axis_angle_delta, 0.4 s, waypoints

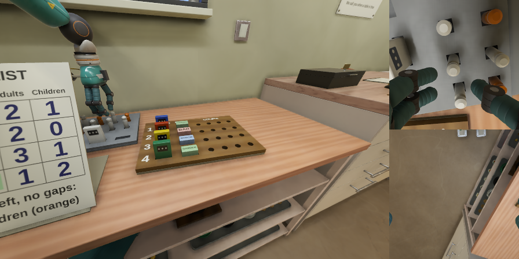R 318 -192 1294, 0 0 -100, 0 100 0, 126, tips 0 -75 146, 12 74 147, -12 74 147. L 251 614 881, 1 -1 -100, 65 76 0, 34, tips 0 26 146, 12 -25 147, -12 -25 147. Base. Head 46 30. Camera 171 65 1060, 60 62 -51, 72 -70 0

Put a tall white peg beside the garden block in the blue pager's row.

right position: 0.0 0.0 0.0
left position: -0.2 0.5 -1.1; rotation: 0.23 -0.02 -0.97 0.3; gripper: 3.4; thumb: 0.0 -0.1 0.0; index: 0.0 0.0 0.0; middle: 0.0 0.0 0.0
base: 0.0 0.0 0.0
